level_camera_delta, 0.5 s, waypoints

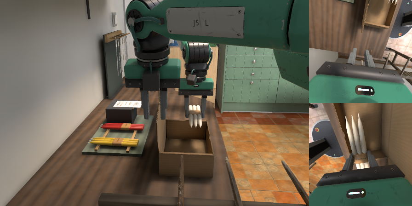R 131 337 824, 1 100 0, -99 1 11, 42. L -4 217 541, 2 98 17, 99 0 -11, 26. Base. Camera 464, -1 34 94, 100 2 0

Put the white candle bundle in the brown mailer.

R472535458500501501496 L500500500500500500500 B500500500
